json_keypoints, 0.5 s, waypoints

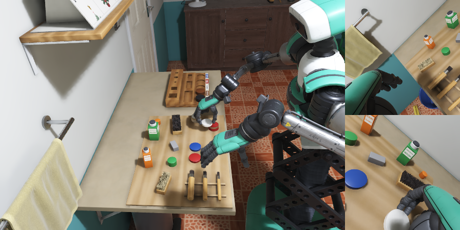R 464 -25 65, 0 1 -100, 98 17 0, 45, tips 15 14 125, 24 74 125, 6 73 125, -9 40 59, -21 40 54. L 331 421 264, 0 0 -100, -100 0 0, 96, tips 15 12 123, 21 -106 124, 4 -106 125, -13 -107 122, -28 -104 102. Base. Camera 286 1014 857, 26 -77 -58, -96 -26 -8
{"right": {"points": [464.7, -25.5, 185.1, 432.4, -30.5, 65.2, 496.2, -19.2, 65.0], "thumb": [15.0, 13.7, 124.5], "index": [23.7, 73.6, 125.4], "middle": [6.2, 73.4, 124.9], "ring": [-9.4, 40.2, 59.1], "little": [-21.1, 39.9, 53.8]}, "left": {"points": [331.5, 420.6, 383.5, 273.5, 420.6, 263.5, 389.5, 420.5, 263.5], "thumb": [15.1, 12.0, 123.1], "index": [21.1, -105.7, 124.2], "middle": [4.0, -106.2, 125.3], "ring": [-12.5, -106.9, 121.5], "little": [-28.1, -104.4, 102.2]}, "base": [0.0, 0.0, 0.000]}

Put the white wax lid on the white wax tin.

{"right": {"points": [527.1, -97.8, 182.9, 503.1, -101.5, 62.7, 552.2, -92.8, 63.0], "thumb": [15.0, 30.7, 122.5], "index": [22.7, 64.5, 124.4], "middle": [6.1, 66.3, 123.1], "ring": [-10.4, 41.1, 56.9], "little": [-21.5, 41.6, 50.7]}, "left": {"points": [331.5, 420.6, 383.3, 273.5, 420.6, 263.4, 389.5, 420.6, 263.3]}, "base": [0.3, -0.2, 0.000]}
